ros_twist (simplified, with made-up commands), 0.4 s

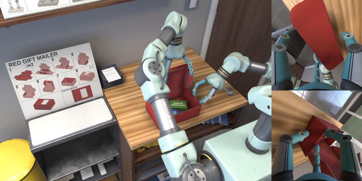R 452 -135 86, 0 64 -76, 0 76 64, 50, tips 0 -33 147, 28 16 146, -29 16 147. L 516 1 251, -14 0 -99, 99 1 -14, 142, tips 0 79 147, 69 -40 147, -68 -39 146. Base. Camera -223 509 981, 66 -28 -69, -40 -92 -1

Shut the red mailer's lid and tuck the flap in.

right_twist: {linear: {x: -0.001, y: 0.000, z: -0.013}, angular: {x: 0.00, y: 0.00, z: 0.00}}
right_gripper: {position: 0.050}
right_thumb: {thumb_x: 0.000, thumb_y: 0.000, thumb_z: 0.000}
right_index: {index_x: 0.000, index_y: 0.000, index_z: 0.000}
right_middle: {middle_x: 0.000, middle_y: 0.000, middle_z: 0.000}
left_twist: {linear: {x: -0.023, y: -0.001, z: -0.082}, angular: {x: 0.01, y: 0.01, z: -0.03}}
left_gripper: {position: 0.142}
left_thumb: {thumb_x: 0.000, thumb_y: 0.000, thumb_z: 0.000}
left_index: {index_x: 0.000, index_y: 0.000, index_z: 0.000}
left_middle: {middle_x: 0.000, middle_y: 0.000, middle_z: 0.000}
cmd_vel: {linear: {x: 0.000, y: 0.000}, angular: {z: 0.000}}
